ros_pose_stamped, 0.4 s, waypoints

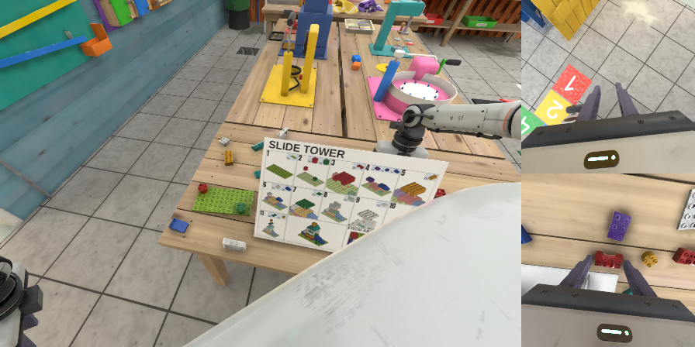R 310 -594 28, -16 15 -98, -67 -74 0, 76. L 373 355 89, -2 39 -92, 100 4 0, 37. Base. Head -29 50. Camera 137 -37 610, 56 -31 -77, -48 -88 0
right_pose: {position: {x: 0.3096, y: -0.5944, z: 0.0282}, orientation: {x: -0.927, y: 0.358, z: 0.100, w: 0.041}}
right_gripper: {position: 0.0763}
left_pose: {position: {x: 0.3726, y: 0.3552, z: 0.0890}, orientation: {x: -0.678, y: -0.707, z: -0.138, w: 0.145}}
left_gripper: {position: 0.0372}
base: {forward: 0.0000, left: 0.0000, turn_left: 0.000}
head: {pan: -0.502, tilt: 0.876}

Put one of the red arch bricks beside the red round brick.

right_pose: {position: {x: 0.3097, y: -0.5940, z: 0.0209}, orientation: {x: -0.928, y: 0.358, z: 0.099, w: 0.041}}
right_gripper: {position: 0.0363}
left_pose: {position: {x: 0.3725, y: 0.3553, z: 0.0889}, orientation: {x: -0.678, y: -0.707, z: -0.139, w: 0.146}}
base: {forward: -0.0002, left: 0.0000, turn_left: 0.000}
